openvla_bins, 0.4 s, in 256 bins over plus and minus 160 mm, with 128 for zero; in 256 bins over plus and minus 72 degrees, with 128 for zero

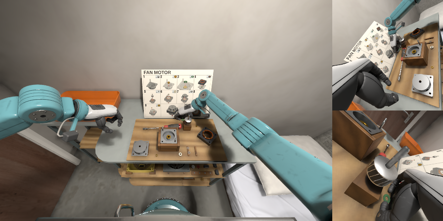R 108 65 718, 0 68 74, -99 -10 8, 14, tips 17 26 106, 18 68 107, 6 43 74. L -207 67 446, 0 68 73, -64 56 -52, 12, tips 15 -27 125, 15 -66 126, 6 -43 74. Base. Head 0 47. Camera 575, 0 -68 -73

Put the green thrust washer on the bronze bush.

127 128 128 128 128 128 17 128 132 128 128 123 129 128 128 128 128 128 128 128 128 128 34 128 128 128 128 128 128 128 128 128 128 128 128 128 128
